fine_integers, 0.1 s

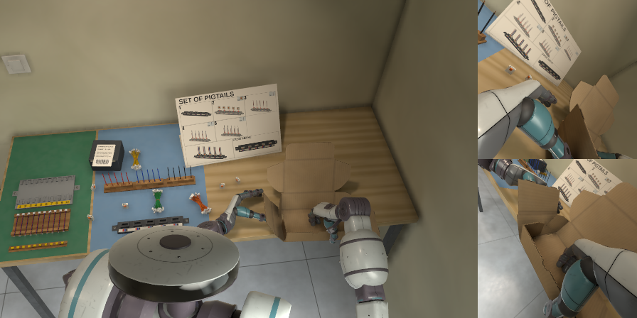R 692 -291 830, -8 -12 -99, 64 76 -15, 81, tips 21 7 153, 29 110 154, 6 106 155. L 708 -47 867, 43 -88 -18, -88 -46 14, 119, tips 22 14 151, 30 -127 154, 6 -130 155. Base. Camera -302 -231 2403, 61 17 -78, 28 -96 1
69191,-29075,83017,-10566,-29147,2218,8075,2136,697,15295,2899,11043,15416,604,10581,15519,70782,-4724,86719,17396,-9236,13229,11900,2186,1398,15125,2961,-12730,15434,563,-13003,15463,0,0,0

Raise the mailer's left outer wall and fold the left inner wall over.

69246,-29373,82416,-9335,-28922,3793,8093,2128,736,15393,3094,10625,15507,511,11123,15629,72659,-6626,86838,16266,-9439,11860,11900,2348,1277,15205,2962,-12890,15398,567,-12996,15462,-8,-1,-3
